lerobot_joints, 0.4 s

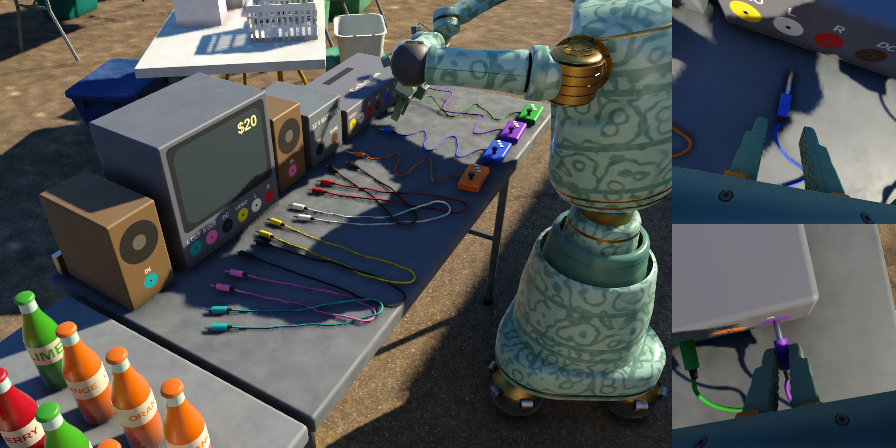R joints 109 33 -116 88 -121 65 -136, 640 -194 48, 37 1 -93, 0 -100 0, 11. L joints 105 23 -104 99 93 -86 112, 569 72 70, 36 1 -93, 7 -100 2, 32. Torso joints 230. Base. Camera -146 1423 804, 46 -66 -59, -84 -55 -4
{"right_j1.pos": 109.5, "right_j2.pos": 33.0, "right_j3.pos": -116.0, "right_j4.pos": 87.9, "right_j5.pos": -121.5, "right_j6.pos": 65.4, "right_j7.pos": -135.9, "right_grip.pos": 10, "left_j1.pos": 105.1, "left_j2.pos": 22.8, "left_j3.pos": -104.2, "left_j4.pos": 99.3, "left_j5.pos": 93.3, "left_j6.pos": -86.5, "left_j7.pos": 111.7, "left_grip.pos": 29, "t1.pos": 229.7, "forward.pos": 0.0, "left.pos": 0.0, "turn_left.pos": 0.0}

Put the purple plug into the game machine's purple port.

{"right_j1.pos": 108.0, "right_j2.pos": 29.9, "right_j3.pos": -114.9, "right_j4.pos": 79.9, "right_j5.pos": -118.3, "right_j6.pos": 64.4, "right_j7.pos": -140.9, "right_grip.pos": 0, "left_j1.pos": 104.9, "left_j2.pos": 22.7, "left_j3.pos": -104.2, "left_j4.pos": 98.9, "left_j5.pos": 93.3, "left_j6.pos": -86.3, "left_j7.pos": 111.3, "left_grip.pos": 29, "t1.pos": 229.6, "forward.pos": -0.3, "left.pos": 0.0, "turn_left.pos": 0.0}
